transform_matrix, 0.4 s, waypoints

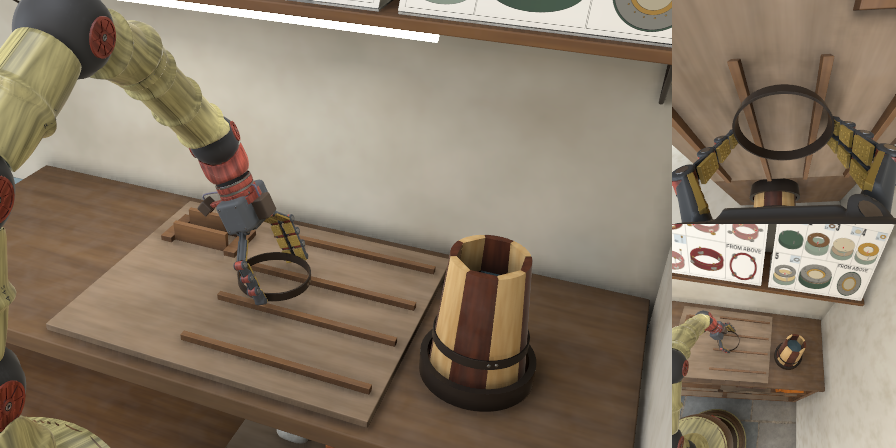R 608 133 45, 16 -37 -91, 93 37 1, 129. Base. Camera -134 -713 839, 62 59 -52, 70 -72 1
matrix: -0.333 0.930 0.158 0.608 0.851 0.369 -0.374 0.133 -0.406 0.010 -0.914 0.045; gripper: 0.129
base: 0.000 0.000 0.000

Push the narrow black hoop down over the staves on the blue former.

matrix: -0.333 0.915 0.227 0.609 0.804 0.401 -0.440 0.097 -0.494 0.036 -0.869 0.111; gripper: 0.118
